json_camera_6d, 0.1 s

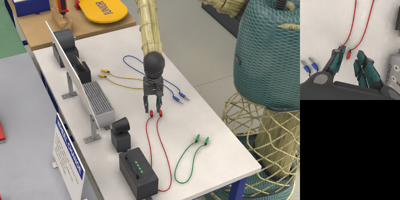R 10 25 1831, -2 74 67, -100 3 -7, 36. Camera 1313, 2 -74 -67
{"arm": {"position": [0.010, 0.025, 1.831], "rotation": [0.071, 0.674, -0.735, -0.997, 0.031, -0.068], "gripper": 0.036}}

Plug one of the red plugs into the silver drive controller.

{"arm": {"position": [0.010, 0.029, 1.834], "rotation": [0.076, 0.672, -0.737, -0.997, 0.033, -0.072], "gripper": 0.036}}
